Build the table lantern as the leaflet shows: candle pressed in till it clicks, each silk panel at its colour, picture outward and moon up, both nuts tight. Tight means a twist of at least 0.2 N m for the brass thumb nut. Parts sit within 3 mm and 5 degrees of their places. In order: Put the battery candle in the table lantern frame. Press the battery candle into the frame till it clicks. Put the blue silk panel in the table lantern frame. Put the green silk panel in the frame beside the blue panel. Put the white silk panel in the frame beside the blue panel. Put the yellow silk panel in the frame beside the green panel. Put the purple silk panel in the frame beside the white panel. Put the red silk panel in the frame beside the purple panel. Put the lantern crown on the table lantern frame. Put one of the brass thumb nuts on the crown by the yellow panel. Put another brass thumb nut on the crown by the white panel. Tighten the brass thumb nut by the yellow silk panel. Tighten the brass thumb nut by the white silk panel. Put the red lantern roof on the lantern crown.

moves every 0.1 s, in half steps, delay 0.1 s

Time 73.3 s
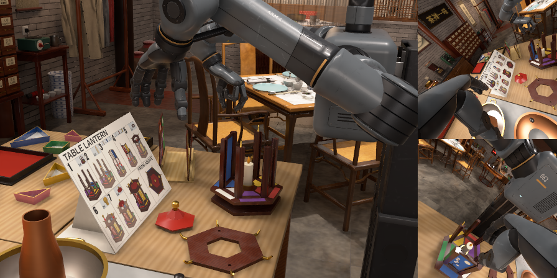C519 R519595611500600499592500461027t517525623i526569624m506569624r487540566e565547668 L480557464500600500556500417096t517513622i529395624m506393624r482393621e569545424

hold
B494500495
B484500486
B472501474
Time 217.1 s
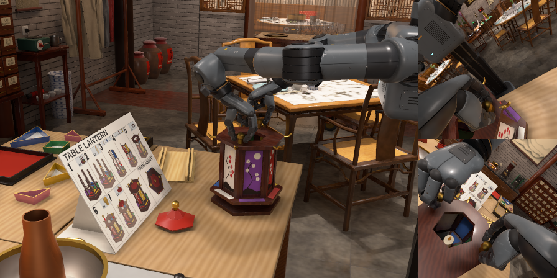C519 R544610622500600500400500508022t517527624i525565625m506566624r486543556e613559702 L526613582500600500400500495019t516471623i525435625m506437625r486457557e557545518

R504500500500394500500t500497500i500503500m500503500 L502498499500394500500t500505500i500496500m500493499r500501502
R503500501497400499500e521442519 L500498500500400500500t501505500m500493499r500501505
R503502501497406499500r500499504 L502500499502406499500t501503500r500501505
R499500503497414499500i500501500r500499505 L502500499502414499500t501500500i500499500m500499500r500501506
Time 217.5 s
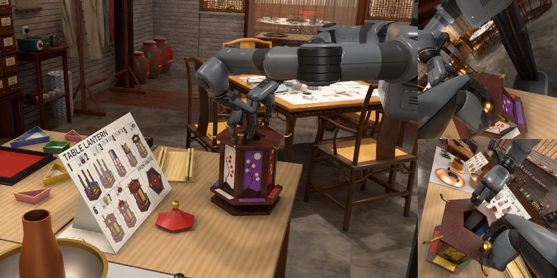C519 R544610622500600501422501437028t517524624i525569625m506569624r486543556e618547707 L526612582500600498431499428029t516476623i525431625m506430624r487458560e564542502

R497500503497422499500r500498506e472430480 L502500499502422499500i500499500r500501505e537472445
R498498501498426501500r500499505 L501500502501424502500
R498498501500426500500m500501500r500499505 L501500502501424502500
R504502498499424498500 L503502501500424500500r500500501e532462469
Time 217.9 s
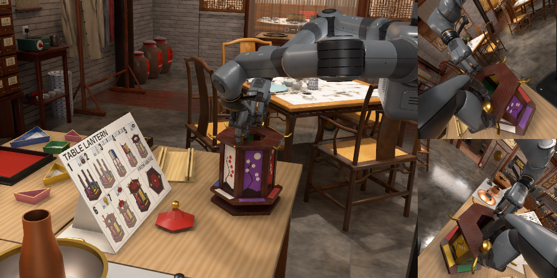C519 R544610622499600501469500405028t517524624i526569625m506569624r487541564e612540703 L526612582500600498482498402029t517476623i526430625m506430624r487459566e571536492

R502498499499426498500 L501500502500426500500
R500498500499430498500r500500501 L501498502501430502500
R500500500499432498500 L503500503503434501500e522504475
R500500500501434497500 L503500503503434501500e517532475
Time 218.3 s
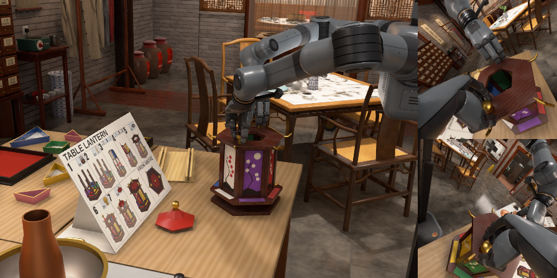C519 R544610622499600499522500402029t517524624i526569625m506570624r487540566e604546696 L526612582500600498535498406029t517476623i526430625m506430624r487459567e576532488

R499500498501426497500 L503500501500426500500e511560480
R499500498502414499500 L500500500500416500500e503568488
R498502501502406499500 L498500501499406503500
R498502501502400499500e451498421 L497500503499398503500
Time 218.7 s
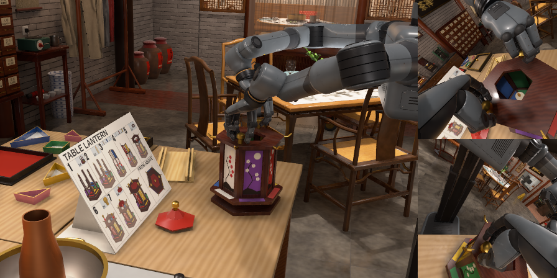C519 R544610622499600499573500431029t517524624i526569625m506570624r487540567e594549683 L526612583502600499580498441029t517476623i526430625m506430624r487459567e577544486

R498500501502422499500 L497498503499422503500
R500500500502462499500 L499498503499462503500
hold
hold
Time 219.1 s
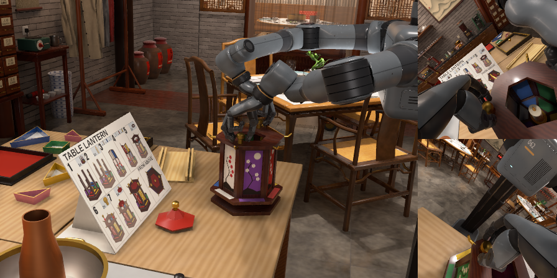C519 R544610622500600499595499469029t517524624i526569625m506570624r487540567e589549675 L525612583500600500598500482029t517476623i526430625m506430624r487459567e572548490

hold
hold
R500500500500504500500t500505500i500496500m500497500 L500502500500506500500t500497500i500503500m500503500
R500500500500508500500t500506500i499494500m500495500 L500500500500510500500t500495500i500505500m500504500
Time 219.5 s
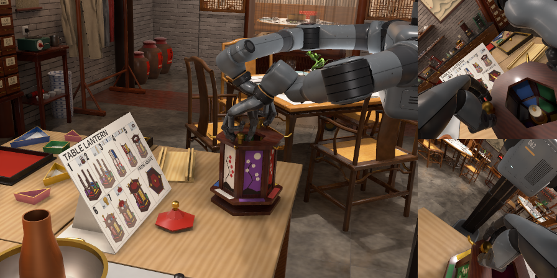C519 R544610622500600499595500469029t517524624i526569625m506570624r487540567e590549675 L526612583500600500598500481029t517476623i526430625m506430624r487459567e572548490

R500500500500510500500 L502500499500510500500m500504500
R502498499500518500500t500502499i500499499m500501500 L502498499500516500500t500501500i500504500m500504500
R502500499500550500500t501511497i500495498m500497498r500500499 L502500499500550500500t501492498i500503499m500503499r500500499
R502500499500582500500t502520494i499491497m500493497r500500497e539494564 L502500499502584499500t502480494i499508497m500507497r500500497
